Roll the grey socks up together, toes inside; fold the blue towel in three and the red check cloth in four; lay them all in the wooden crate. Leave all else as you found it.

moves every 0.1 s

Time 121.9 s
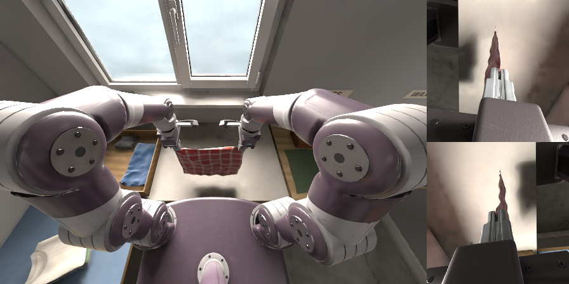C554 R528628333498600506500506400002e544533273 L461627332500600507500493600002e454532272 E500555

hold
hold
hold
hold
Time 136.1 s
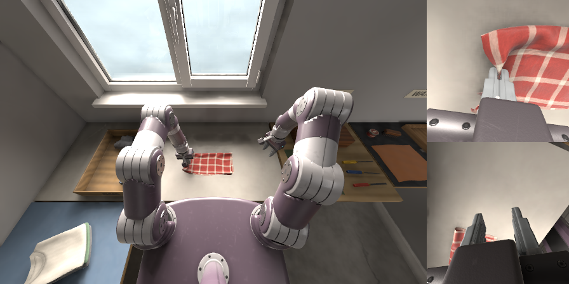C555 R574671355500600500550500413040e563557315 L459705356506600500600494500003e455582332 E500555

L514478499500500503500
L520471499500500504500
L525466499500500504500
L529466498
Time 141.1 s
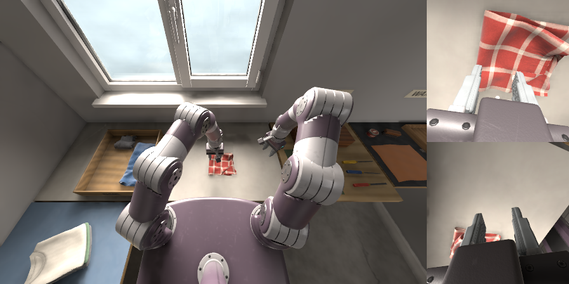C555 R574671355500600500550500413040e563557315 L499693356501600500600499500046e484576323 E500555

L483503500
hold
hold
hold
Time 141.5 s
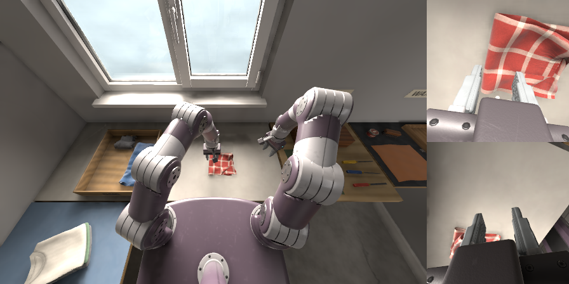C554 R574671355500600500550500413040e563557315 L496693357500600500600500500046e482576324 E500555

hold
L498506498500500499500
L497515498500500497500
L497526499500500496500
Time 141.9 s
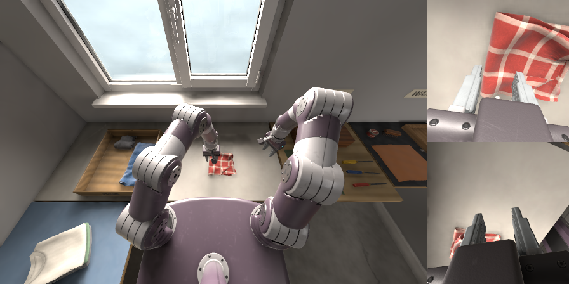C554 R574671355500600500550500413040e563557315 L496698356503600500600497500046e481578325 E500555

L498532499501500495500
L499530498
L499522498
L500513499500500499500
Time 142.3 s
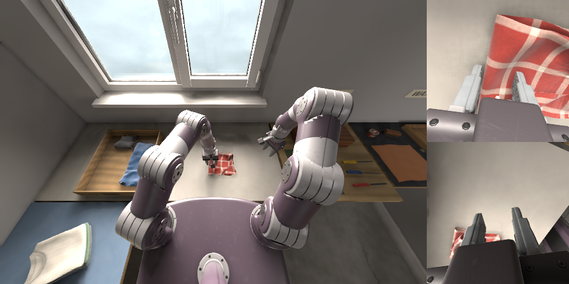C555 R574671355500600500550500413040e563557315 L496710356506600500600494500046e481588329 E500555

L500507498
hold
hold
hold
L499502499500500500460
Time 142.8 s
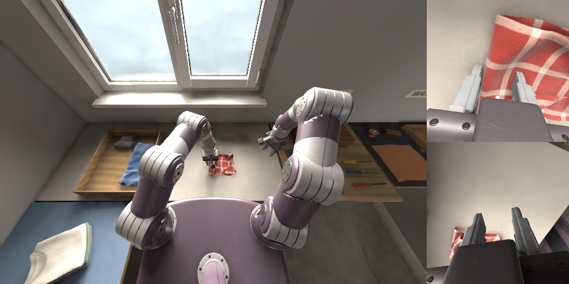C554 R574671355500600500550500413040e563557315 L496711356507600500600493500046e481590329 E500555

L499502499500500500460
L499501498500500500463
L499502498
hold
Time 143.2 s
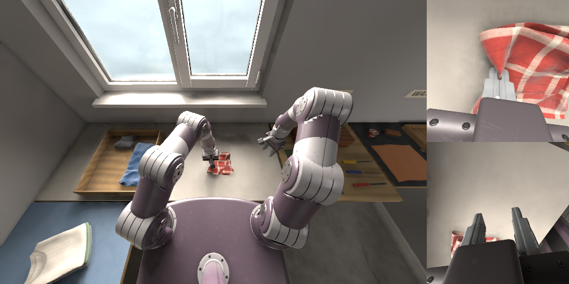C554 R574671355500600500550500413040e563557315 L496710357507600500600493500003e481590329 E500555

hold
hold
L499503498
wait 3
L499502498
L499501498
L499498498
L499495498
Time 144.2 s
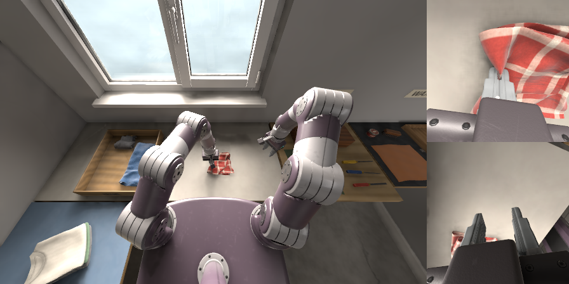C554 R574671355500600500550500413040e563557315 L496710356507600500600493500003e481589329 E500555

L499489498
L499485498
L499489498
hold
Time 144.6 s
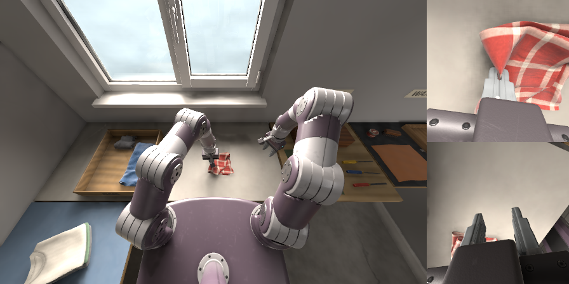C554 R574671355500600500550500413040e563557315 L496705356507600500600493500003e481585328 E500555

hold
hold
hold
L501495500
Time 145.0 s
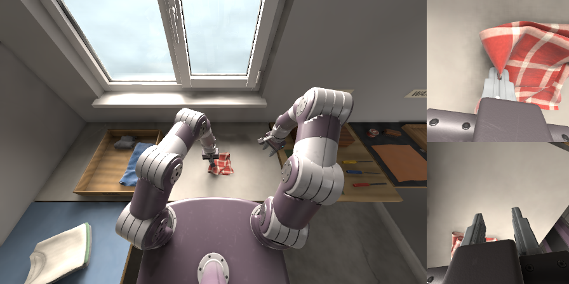C555 R574671355500600500550500413040e563557315 L496706356506600500600494500003e481585328 E500555

L502490499500500501500
L502484499500500502500
L501479499500499502500
L498473499500498502500
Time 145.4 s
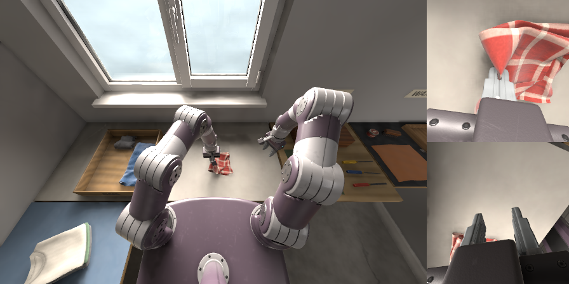C555 R574671355500600500550500413040e563557315 L497699356504600500600496501003e481580326 E500555

L494468499500497502500
L490462500499496502500
L486457500499494503500
L480455500500492502500
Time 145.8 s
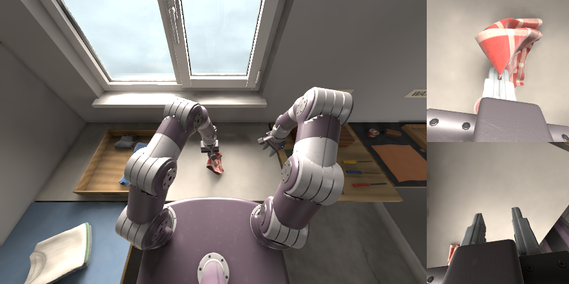C555 R574671355500600500550500413040e563557315 L493684356501600500600499507003e478568321 E500555

L473455500500490502500
L465457501499488501500
L458460502499485501500
L452465502499484501500
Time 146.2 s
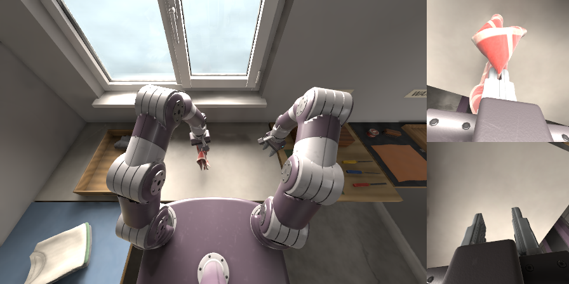C554 R574671355500600500550500413040e563557315 L479665357500600500597500525003e467555314 E500555

L448468502499482501500
L445472502500480500500
L443477502500480501500
L440481502500479501500
